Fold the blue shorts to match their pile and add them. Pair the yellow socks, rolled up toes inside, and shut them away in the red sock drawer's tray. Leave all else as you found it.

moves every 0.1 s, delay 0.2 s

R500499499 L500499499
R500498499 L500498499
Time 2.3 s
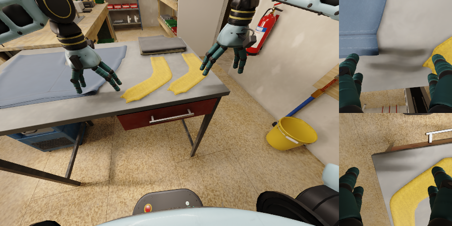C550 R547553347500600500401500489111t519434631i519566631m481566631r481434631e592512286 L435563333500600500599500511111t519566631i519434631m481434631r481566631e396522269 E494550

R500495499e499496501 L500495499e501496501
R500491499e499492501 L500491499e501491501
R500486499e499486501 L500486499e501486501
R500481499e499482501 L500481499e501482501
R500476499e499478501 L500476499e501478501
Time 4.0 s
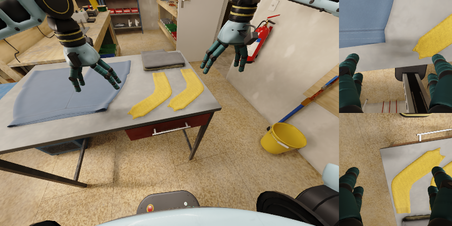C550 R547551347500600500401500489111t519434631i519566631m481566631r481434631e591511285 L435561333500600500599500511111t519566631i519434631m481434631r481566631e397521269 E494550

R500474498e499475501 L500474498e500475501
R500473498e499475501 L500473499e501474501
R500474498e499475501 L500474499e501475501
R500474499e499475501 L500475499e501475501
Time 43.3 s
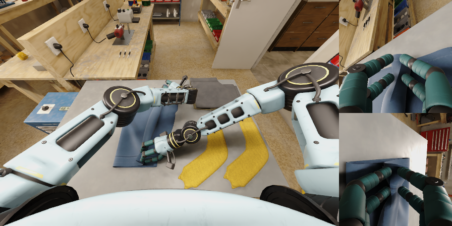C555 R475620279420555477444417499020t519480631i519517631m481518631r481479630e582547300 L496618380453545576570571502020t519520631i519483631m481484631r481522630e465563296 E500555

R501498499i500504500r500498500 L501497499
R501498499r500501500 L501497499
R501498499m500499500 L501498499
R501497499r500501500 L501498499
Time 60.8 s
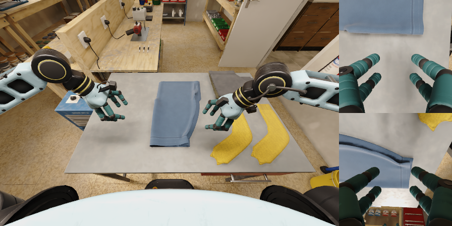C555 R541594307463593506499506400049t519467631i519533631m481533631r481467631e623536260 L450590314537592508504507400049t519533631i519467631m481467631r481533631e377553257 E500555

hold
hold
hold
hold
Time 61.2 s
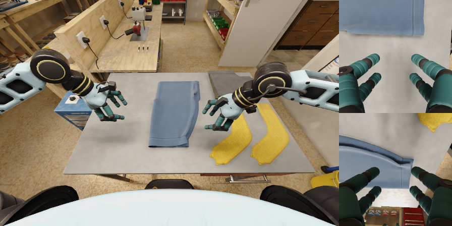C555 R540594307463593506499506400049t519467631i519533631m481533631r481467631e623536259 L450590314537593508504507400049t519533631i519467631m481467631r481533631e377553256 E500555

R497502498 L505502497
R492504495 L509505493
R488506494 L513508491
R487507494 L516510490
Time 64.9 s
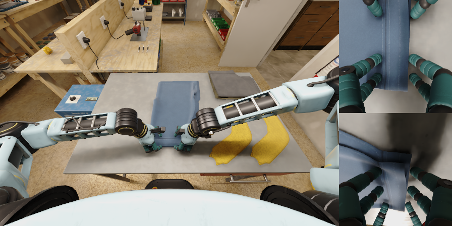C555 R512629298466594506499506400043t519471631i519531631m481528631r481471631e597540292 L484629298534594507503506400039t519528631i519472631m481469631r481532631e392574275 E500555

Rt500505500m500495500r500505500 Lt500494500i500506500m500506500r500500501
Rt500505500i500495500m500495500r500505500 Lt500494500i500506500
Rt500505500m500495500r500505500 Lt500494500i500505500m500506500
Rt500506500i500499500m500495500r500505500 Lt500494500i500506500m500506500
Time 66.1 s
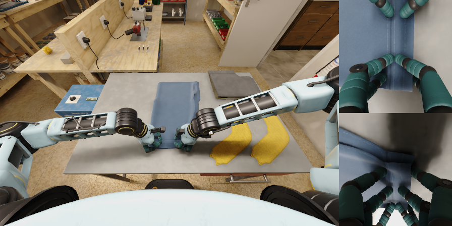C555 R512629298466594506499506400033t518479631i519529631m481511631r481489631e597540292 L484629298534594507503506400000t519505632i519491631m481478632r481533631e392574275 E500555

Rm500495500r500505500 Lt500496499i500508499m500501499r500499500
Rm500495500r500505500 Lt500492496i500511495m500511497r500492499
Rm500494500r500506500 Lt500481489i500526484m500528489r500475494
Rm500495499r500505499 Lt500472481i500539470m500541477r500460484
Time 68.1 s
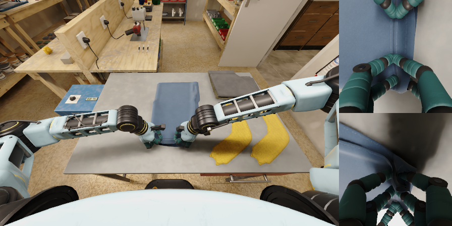C555 R512629302466594506499506400002t518492627i519510626m481504632r481495632e597540292 L485629301534594507504506400000t519501631i519492632m481498625r481514627e393574276 E500555

R500500504 L500501504
L500501503
hold
hold
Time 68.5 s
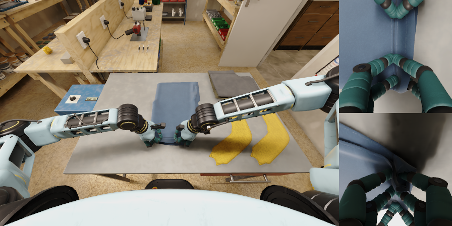C555 R512629303466594506499506400002t518492627i519510626m481504632r481495632e597540292 L485629303534594507504506400000t519501631i519492632m481498625r481514627e393574276 E500555

hold
L500500500
R500499500 L500499499
R500498500 L500498499
R500497499 L499497499
Lt500474482i500541468m500522485r500477488
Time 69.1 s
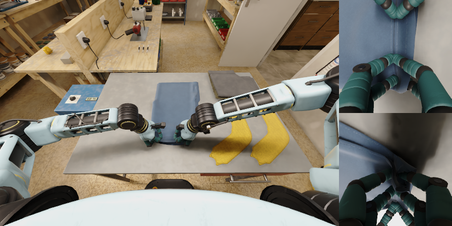C555 R512629303466594506499506400002t518492627i519510626m481504632r481495632e597540292 L485629303534594507504506400000t519501631i519492632m481498625r481514627e393574276 E500555

R501498499t500514493i500479489m500463472r500538472 L500498499t500479487i500535477m500514492r500485494
Rt500508497i500487495m500470481r500530481 L500498499t500484491i500527485m500507497r500494498
R501498499t500504499i500493498m500475486r500525486 Lt500485492i500526486m500505498r500495499
R500498499t500505499i500492497 L500498499m500506497r500494498
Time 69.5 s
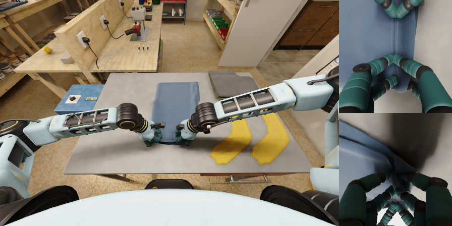C555 R512628303466594506499506400002t518492627i519511627m481504632r481495632e597540292 L484628303534594507504506400000t519502631i519492633m481498626r481515628e393573276 E500555

L500498500
R500497501 L500497501
R500495502t501506497i500490496 L500495502
R500493503 L500493503
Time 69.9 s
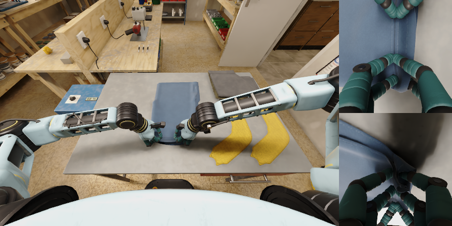C555 R512628303466594506499506400003t518492628i519512628m481505633r481495633e597539292 L484628303534594507503506400000t519502632i519492633m481498626r481516628e393573276 E500555

R500491504 L500491504
R500489506 L500488506
R500488506e501492498 L500487506
R500491504e500493499 L500491504
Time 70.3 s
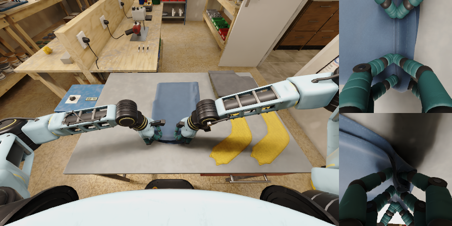C555 R512625305466594506499506400003t519492628i519511628m481505633r481495633e598538291 L484625304534594507503506400000t519502632i519492633m481498626r481516628e393572276 E500555

R500495501 L500495502
L500498500
hold
hold
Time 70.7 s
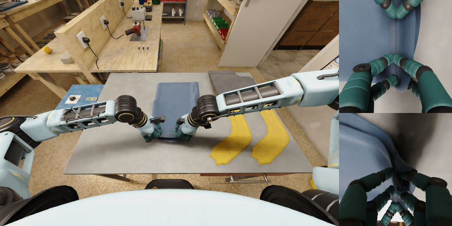C555 R512622306466594506499506400003t519492628i519511628m481505633r481495633e598537291 L484622306534594507503506400000t519502632i519492633m481498626r481516628e393571277 E500555

R500496501 L500496501
R500491504 L500492504
R501487507499500500500 L500487507
R501484509 L500484509499500500500
R500481513 L500480512
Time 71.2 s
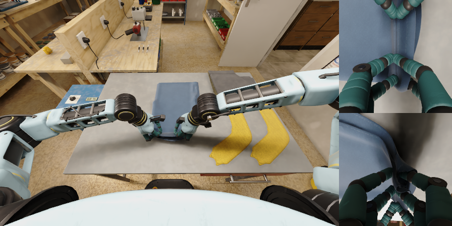C555 R512621307466594506499506400003t519492628i519511628m481505633r481495633e598536290 L484621307534594507503506400000t519502632i519492633m481498626r481516628e393571278 E500555

R500477516499499500500 L500477515499501500500
R500474520 L500475520499501500500
R500473524498499500500 L500473524499501500500
R500474528 L500473528498501500500
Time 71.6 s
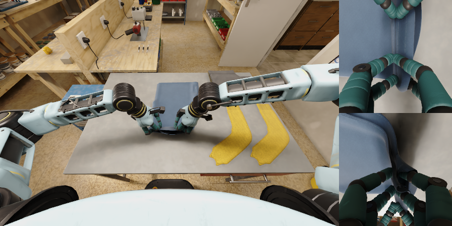C555 R512613313466594504500504400003t519492628i519511628m481505633r481495633e599534289 L484613312534594506503505400000t519502632i519492633m481498626r481516628e395568281 E500555

R500476530498500500500 L500475530
R500478532 L500478532498500500500e514488515
R500481532499499500500 L500480532499500500500
R500483531499499500500 L500483531499500500500
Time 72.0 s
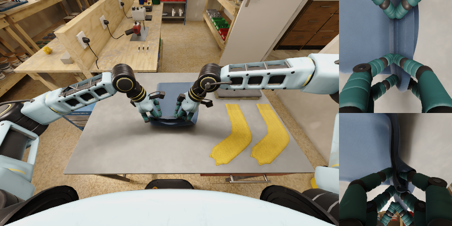C555 R512605322466594502500502400003t519492628i519511628m481505633r481495633e598533290 L484605321534594503502503400000t519502632i519492633m481498626r481516628e398565284 E500555

R500486529499499500500t500506498 L500486529
R500490525 L500490525t500483491i500529484m500508496r500491497
R500492521500500500500 L500492521500501500500t500481488i500532480m500512493r500487494
R500494517500500500500 L499494517t500482489i500531481m500510494r500488495
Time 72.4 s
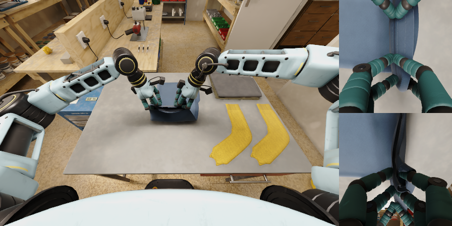C555 R511599333466594500501500400003t519492628i519511628m481505633r481495633e594533292 L484599332534594501502501400000t519502632i519492633m481498626r481516628e403562289 E500555

R500495513 L500495513t500485492i500526486m500506497r500493498
R500497508500500500500 L500497508t500485492
hold
Lr500493497
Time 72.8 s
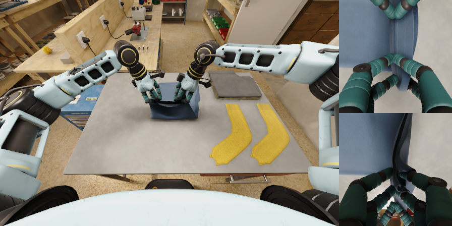C555 R511598339466594499501500400003t519492628i519512628m481505633r481495633e591534294 L484598339534594500501500400000t519502632i519492633m481498626r481516628e406561291 E500555

hold
hold
B503500500
B511500500
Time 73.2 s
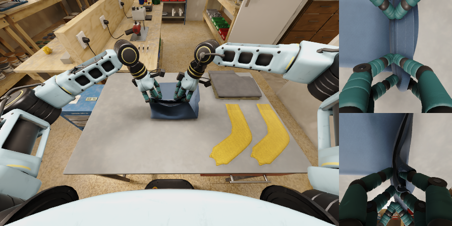C555 R511597340466594499501500400003t519492628i519512628m481505633r481495633e590534294 L484597339534594501501500400000t519502632i519492633m481498626r481516628e407560291 E500555

B523500500
Rt500506497 B534500501
L500502503499500500500 B542500501
B545500501
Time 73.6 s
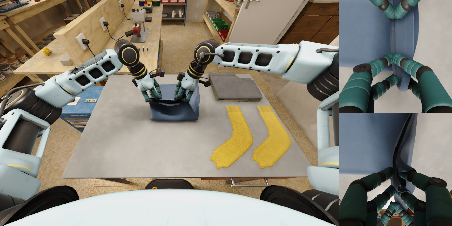C555 R511597341466594500501500400003t519492628i519512628m481505633r481495633e590534294 L484597340534594501501501400000t519502632i519492633m481498626r481516628e407561292 E500555

B545500501
B540500501
B532500500
B521500500
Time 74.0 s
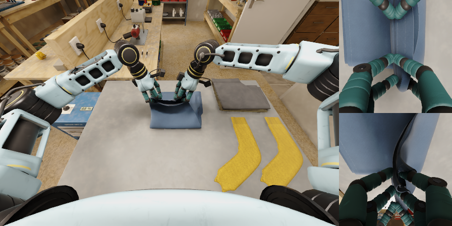C555 R511598340466594499501499400003t519492628i519512628m481505633r481495633e590534291 L484598339534594500501500400000t519502632i519492633m481498626r481516628e407560288 E500555

hold
hold
hold
B501500500
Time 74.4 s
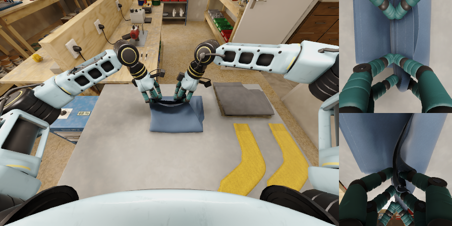C556 R511598339466594499501499400003t519492628i519512628m481505633r481495633e590533292 L484598338534594500501500400000t519502632i519492633m481498626r481516628e406560290 E500555

hold
hold
hold
hold
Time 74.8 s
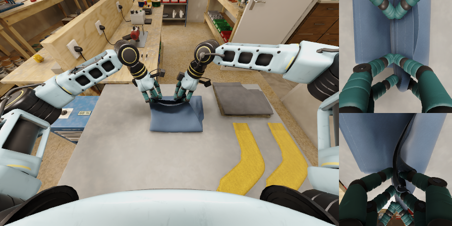C555 R511598340466594499501499400003t519492628i519512628m481505633r481495633e590534294 L484598339534594500501500400000t519502632i519492633m481498626r481516628e407561291 E500555

hold
hold
hold
hold
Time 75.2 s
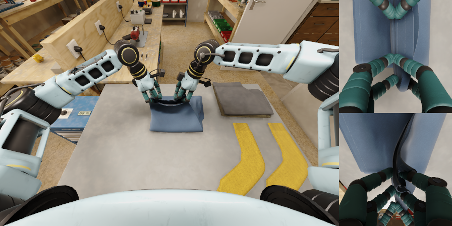C555 R511597340466594499501500400003t519492628i519512628m481505633r481495633e590534294 L484597339534594500501500400000t519502632i519492633m481498626r481516628e407561292 E500555

hold
hold
hold
R500500499
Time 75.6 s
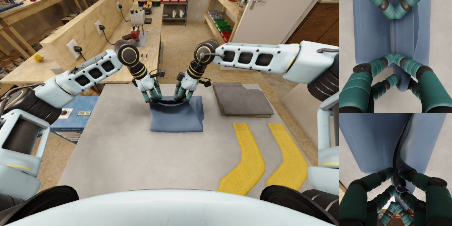C555 R511597340466594499501500400003t519492628i519512628m481505633r481495633e590534294 L484598339534594500501500400000t519502632i519492633m481498626r481516628e407561291 E500555

R500502501 L500501501
R500503504 L500504504
R500505507499500500500 L500506507
R500507509 L500507509499500500500
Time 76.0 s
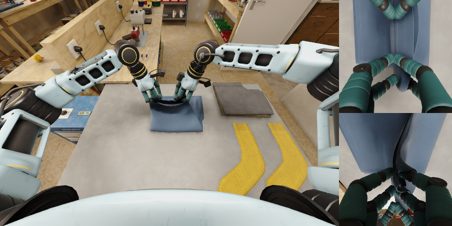C555 R511598341466594499501500400003t519492628i519512628m481505633r481495633e590534294 L484598340534594500501500400000t519502632i519492633m481498626r481516628e407561292 E500555

R500509511 L500509511
R501511514499500500500 L500511514499501500500
R501514516499499500500 L500513517499501500500
R501515519499499500500 L501515520499501500500
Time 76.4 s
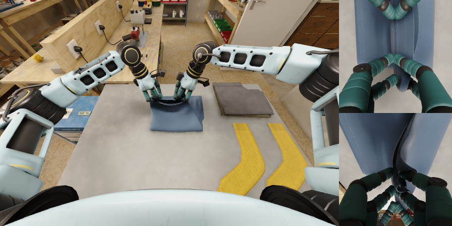C555 R511601344466594498501498400003t519492628i519512628m481505633r481495633e588536296 L484601343534594499501499400000t519502632i519492633m481498626r481516628e409561292 E500555

R501517521499499500500t500507497i500488495m500473484r500528484 L500517522499501500500t500482489i500531482m500510494r500489495
R501518524499500500500t500510495i500483492m500469480r500531480 L500518523499501500500t500479487i500534478m500514491r500484493
R500519525499500500500t500513493i500480489m500466476r500535476 L500519524499500500500t500477485i500537474m500517489r500480491
R500520524499500499500t500515492i500476487m500462472r500538472 L500519525499500500500t500475483i500540470m500520486r500477488
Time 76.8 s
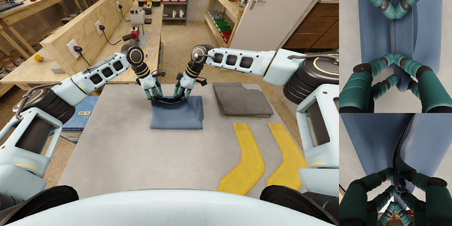C555 R511606351466594495503496400003t519492628i519512628m481505633r481495633e583540298 L484606350534594496499496400000t519502632i519492633m481498626r481516628e414563295 E500555

R500519523499500500500t500517489i500473483m500460467r500541467 L500518524t500473480i500543465m500523482r500474485
R500517521499500500500t500520488i500470480m500457463r500543463 L500517522499501501500t500472479i500544463m500524481r500472484
R501515519499500500500 L500515519
R501513517 L500513517
